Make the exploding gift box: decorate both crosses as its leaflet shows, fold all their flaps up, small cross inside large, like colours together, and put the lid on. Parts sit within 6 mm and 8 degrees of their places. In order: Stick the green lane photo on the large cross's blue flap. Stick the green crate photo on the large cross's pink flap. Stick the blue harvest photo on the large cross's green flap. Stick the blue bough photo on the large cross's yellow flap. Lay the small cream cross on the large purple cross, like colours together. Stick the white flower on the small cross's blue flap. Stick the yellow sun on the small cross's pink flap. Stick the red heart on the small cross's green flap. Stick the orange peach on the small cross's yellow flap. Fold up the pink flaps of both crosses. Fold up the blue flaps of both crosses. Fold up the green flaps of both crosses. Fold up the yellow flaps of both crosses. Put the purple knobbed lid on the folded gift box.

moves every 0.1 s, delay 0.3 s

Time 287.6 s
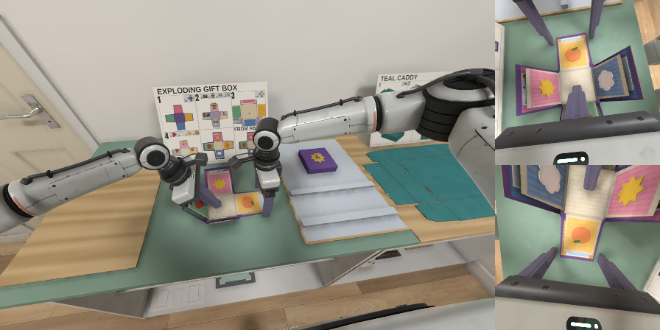C545 R512625335501600499482501598104e577529314 L475622329542591508518501402000e392556272 E490545

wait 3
R500502501501500500500
hold
hold
R500502500501500499482
hold
hold
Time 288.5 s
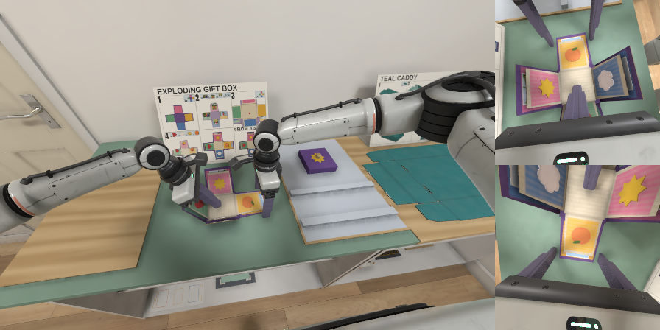C545 R512625335501600500482500598105e577529314 L475622329542591508518501402000e392556273 E490545

hold
hold
hold
hold
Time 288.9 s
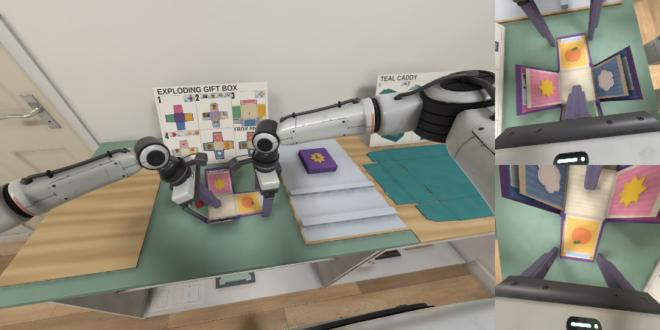C545 R511625335501600501482500598090e577529314 L475622329542591508518501402000e392556273 E490545

R501500501501501500496
R501498501 L500501500
R501497501 L500503500
R500495500 L500504500
